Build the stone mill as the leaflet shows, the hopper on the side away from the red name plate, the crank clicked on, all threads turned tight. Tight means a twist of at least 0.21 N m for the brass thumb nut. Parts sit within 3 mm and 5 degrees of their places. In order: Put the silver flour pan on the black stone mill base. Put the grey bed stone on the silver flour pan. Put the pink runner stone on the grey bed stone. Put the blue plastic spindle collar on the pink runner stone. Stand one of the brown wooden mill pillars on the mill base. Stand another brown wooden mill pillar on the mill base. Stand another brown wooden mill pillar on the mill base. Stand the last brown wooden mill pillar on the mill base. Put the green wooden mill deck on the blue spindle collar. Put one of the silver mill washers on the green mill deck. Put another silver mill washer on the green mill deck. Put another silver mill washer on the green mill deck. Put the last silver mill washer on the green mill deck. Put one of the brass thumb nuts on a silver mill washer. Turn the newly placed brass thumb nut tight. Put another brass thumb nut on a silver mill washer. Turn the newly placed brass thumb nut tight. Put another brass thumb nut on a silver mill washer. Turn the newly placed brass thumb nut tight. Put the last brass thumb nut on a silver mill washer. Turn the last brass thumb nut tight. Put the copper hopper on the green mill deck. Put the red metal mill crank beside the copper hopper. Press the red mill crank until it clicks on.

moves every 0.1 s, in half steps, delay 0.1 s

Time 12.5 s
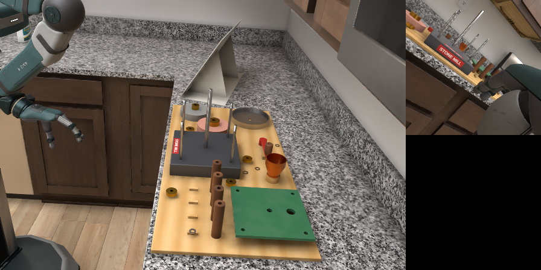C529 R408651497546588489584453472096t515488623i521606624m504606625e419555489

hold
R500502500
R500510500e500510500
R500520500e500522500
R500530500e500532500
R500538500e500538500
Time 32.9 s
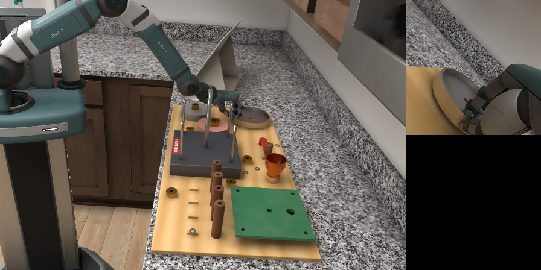C529 R539652559538591514585459533000t516541623i521553625m504554625e441550518

R498414498
R497394494
R487388484502502500500
R477392469502504500500
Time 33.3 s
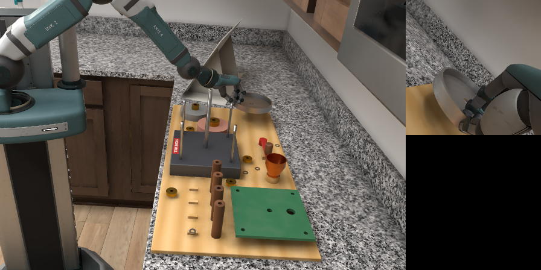C529 R539635559538591514585459533000t516541623i521553625m504554625e434540515

R467404452500506498500
R456416438500508498500
R449430427500508498500
R446438419500510498500
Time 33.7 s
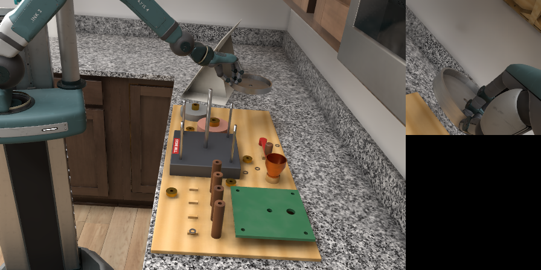C529 R532615550539591513586459529000t516541623i521553625m504554625e421526508

R443442417500512498500
R443444417502512498500t504537478
R443444417500512498500
R443444415500514498500
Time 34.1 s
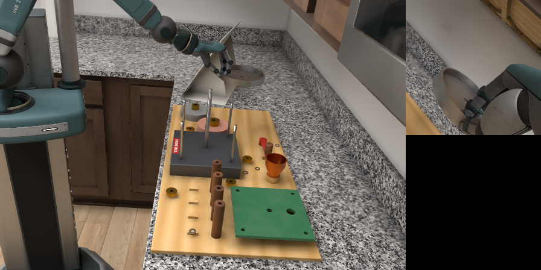C529 R521602533541590510588457522000t516541623i521553625m504554625e405516500

R443442415500514498500
R443444415500514498500
R443444415500516498500
R443448415500516500500
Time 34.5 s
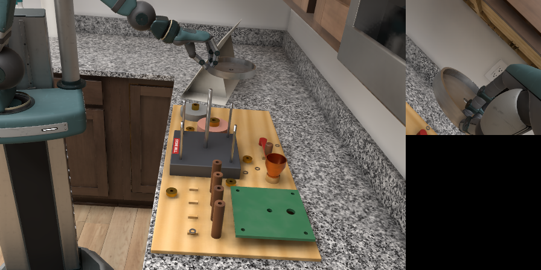C529 R510592518543590507589456514000t516541623i521553625m504554625e386511494

R445466417500516500500
R450492422500516498500
R463524443500512498500
R481546464498508500500
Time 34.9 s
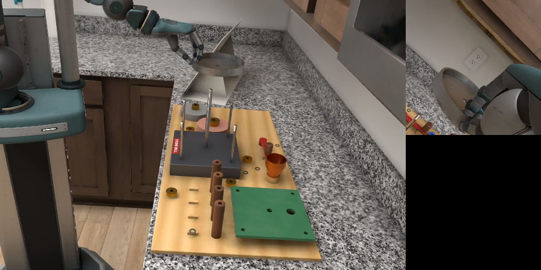C529 R499583502544590502590456504000t516541623i521553625m504554625e370510492

R493544483
R499530492
R498514498500500498500
hold
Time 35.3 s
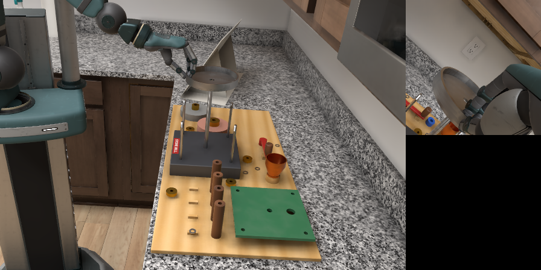C529 R495592495544590499590456500000t516541623i521553625m504554625e372510492

hold
hold
hold
R498508498500500500500
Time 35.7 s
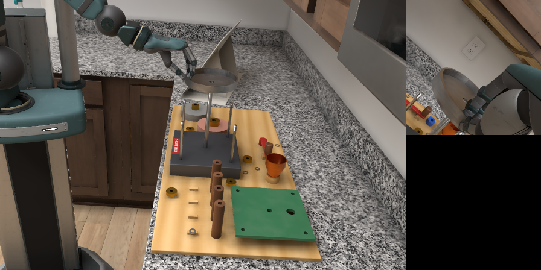C529 R495593495545590499590455500000t516541623i521553625m504554625e372510492

R499518496500500502500
R500520498
R500518498500500502500
R498514500500500500500
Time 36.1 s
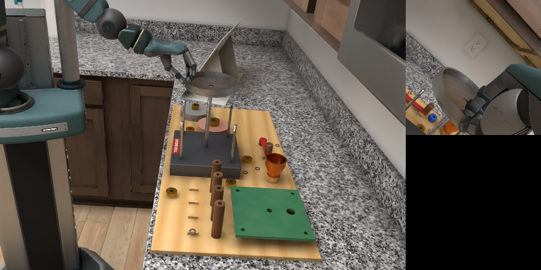C529 R495596495543590499590457500000t516541623i521553625m504554625e374510492

R498512500t503537479m501483490
hold
hold
hold
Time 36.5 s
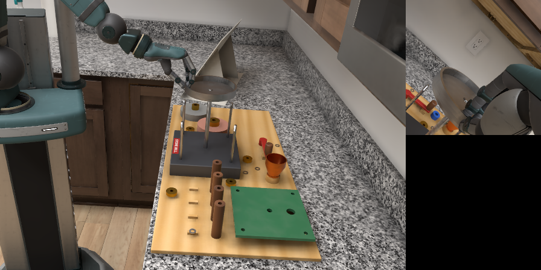C529 R495598495543590499590457500000t515541623i521552625m504554625e376510492

R500512500
R500528500
R500552500
R498568500
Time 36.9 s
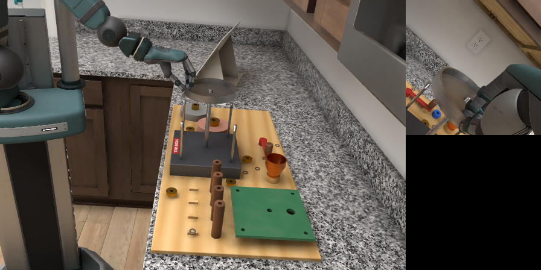C529 R495601495543590499590457500000t515540623i521552625m505554625e378510492

R498578500
R500580500
R498582500
R498580500
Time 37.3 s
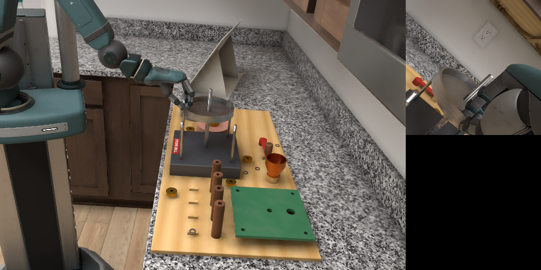C529 R495617495543590499590457500000t515540623i521552625m505554625e392512492

R498580500
R498578500
R500570500
R500560500
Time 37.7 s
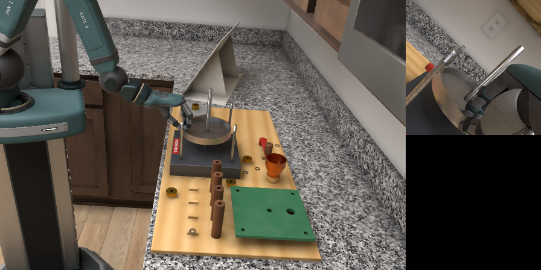C529 R495634495543590499590457500000t515540623i521552625m505554625e410518492

R498540500
R498524500
R498510500
hold
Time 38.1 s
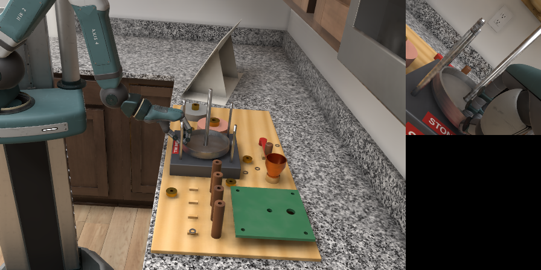C529 R495644495543590499590457500000t515540623i521552625m505554625e420524492

hold
R500500500500500500500t503529485i498478488m500487492
Rt501511496i499492497m500495498
Rt500499500i500501500m501501500
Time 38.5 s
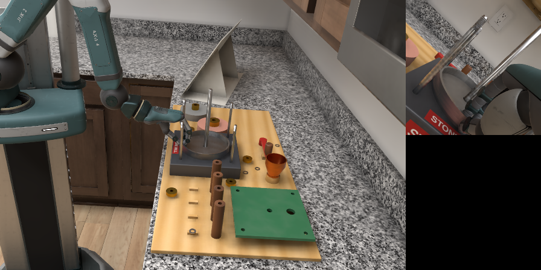C529 R495644495543590499590457500000t515540623i521552625m503554625e421524492

Rt501497500i500503500m502503500
R498500500t500496500i500504500m500505500
Rt500492500i500509499m501508499
Rt500492500i500510499
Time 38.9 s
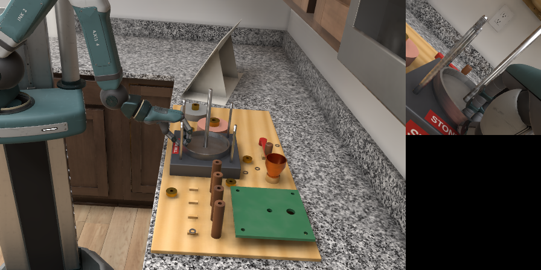C529 R495644495543590499590457500005t515537624i521556625m504557625e421524492

Rt500494501i500506500m500503500
R500500500t500495501
Ri500499501
R500498500t500495501
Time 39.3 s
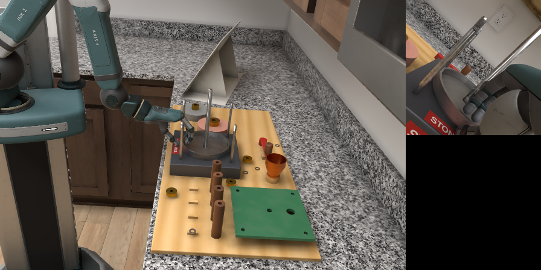C529 R495644495543590499590457500016t515533623i521564625m504563625e421524492

R500486500t500495502
R498472500
R492466499t500500501
R486470500t500502499
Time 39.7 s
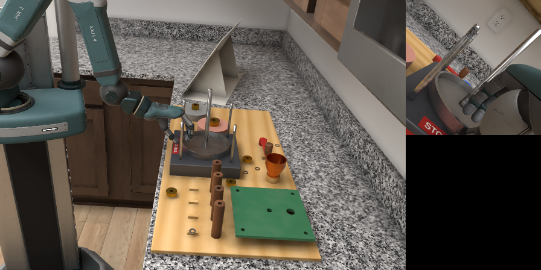C529 R494640495543590499590457500020t515528625i521563626m504563625e418522492

R486490500t500503499
R488508500
hold
R498504500
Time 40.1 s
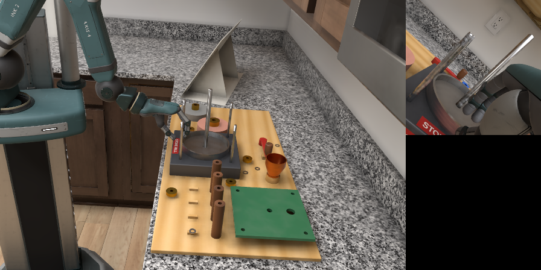C529 R492638495543590499590457500018t515530624i521563626m504563625e414520492

hold
hold
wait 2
R500500500
R500502500
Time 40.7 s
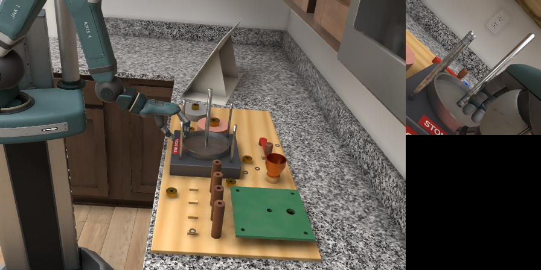C529 R492639495543590499590457500017t515530624i521563626m504563625e414520492

hold
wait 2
Rt500499500i500502500
Rt500490502i500513502m501492494
Rt500475502i498528502m501482476
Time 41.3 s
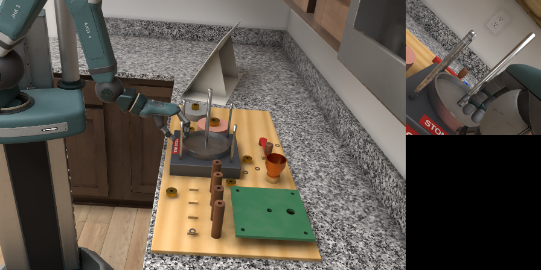C529 R492639495543590499590457500017t515530624i521563626m504563625e415521492

Rt500464500i495536499m502482461
Rt501467497i495530496m501489462
Rt500479496m501499478
Rm501499490
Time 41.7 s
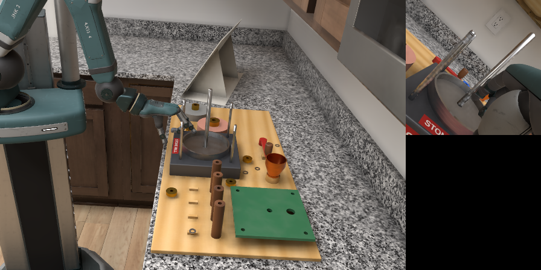C529 R492639495543590499590457500059t515497626i517599626m506543588e415521492

Rm500500494
Rm500500495
hold
hold
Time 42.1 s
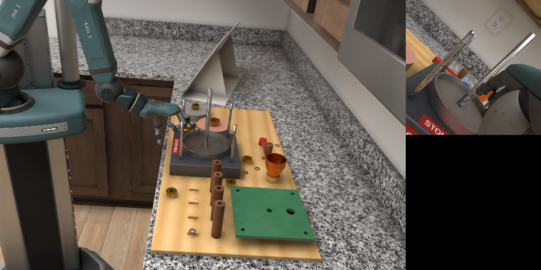C529 R492639495543590499590457500071t515488623i516606624m506543576e415521492

hold
R500486500t500504501i499495501
R500468500t500517502i499483502
R499440504i499484501
R500418512502498502500t500514500i500487500
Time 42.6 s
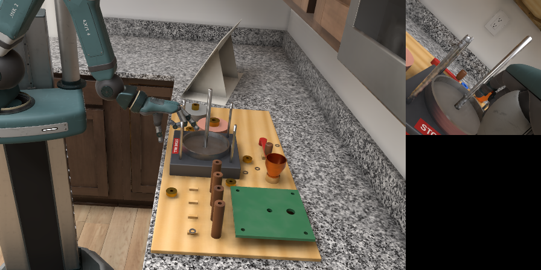C529 R492636495543590499590457500063t515493624i515599625m506543575e411519492

R503414534505496507500t500510500i500489500
R509426559510492511500t500512500i500488500
R514456583514490514500t500513500i500488500
R516486597518490515500t500511500i500495500
